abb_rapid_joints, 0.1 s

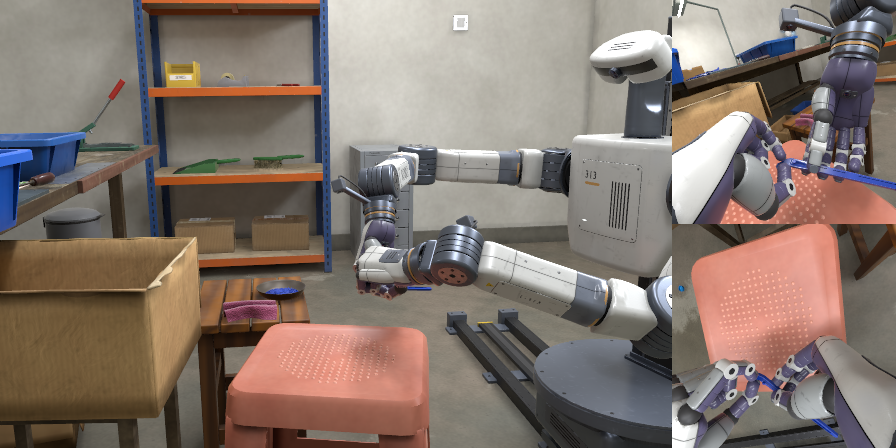R joints 93 28 -93 79 103 -58 123, 644 12 562, -2 91 -42, 37 -38 -84, 0, tips 16 41 125, 23 55 126, 4 54 125, -13 52 122, -28 51 109. L joints 61 24 -43 70 96 -56 -20, 677 27 560, -4 -59 -80, -64 63 -44, 0, tips 17 -39 107, 18 -58 107, 7 -45 63, -10 -42 56, -22 -42 51. Torso joints 215. Camera 1120 978 898, -36 -91 -20, -93 37 -1
T_ROB_R: MoveAbsJ [93.2,27.6,-92.9,79.1,102.9,-58.2,123.2], vmax, fine, tool0;
T_ROB_R: g_MoveTo 0.0;
T_ROB_R: Set_thumb [15.7,40.8,124.7];
T_ROB_R: Set_index [23.3,55.1,126.2];
T_ROB_R: Set_middle [4.0,53.8,125.0];
T_ROB_R: Set_ring [-13.3,51.7,122.4];
T_ROB_R: Set_little [-27.9,51.0,108.8];
T_ROB_L: MoveAbsJ [60.8,23.7,-43.1,70.4,96.0,-56.1,-19.7], vmax, fine, tool0;
T_ROB_L: g_MoveTo 0.0;
T_ROB_L: Set_thumb [17.3,-39.0,106.6];
T_ROB_L: Set_index [18.3,-58.4,107.5];
T_ROB_L: Set_middle [6.5,-45.0,62.6];
T_ROB_L: Set_ring [-10.0,-42.1,56.2];
T_ROB_L: Set_little [-21.9,-41.8,50.9];
Set_torso [214.7];

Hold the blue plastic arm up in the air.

T_ROB_R: Set_thumb [19.0,73.1,108.2];
T_ROB_R: Set_index [19.9,36.8,117.9];
T_ROB_R: Set_middle [4.2,47.6,121.1];
T_ROB_R: Set_ring [-12.1,46.6,120.0];
T_ROB_R: Set_little [-27.8,50.8,108.7];
T_ROB_L: MoveAbsJ [60.8,23.8,-43.1,70.4,96.0,-56.1,-19.6], vmax, fine, tool0;
T_ROB_L: g_MoveTo 0.4;
T_ROB_L: Set_thumb [18.4,-46.2,102.2];
T_ROB_L: Set_index [19.6,-52.3,104.5];
T_ROB_L: Set_middle [6.5,-44.2,63.1];
T_ROB_L: Set_ring [-10.4,-41.4,56.6];
T_ROB_L: Set_little [-21.4,-41.4,51.3];
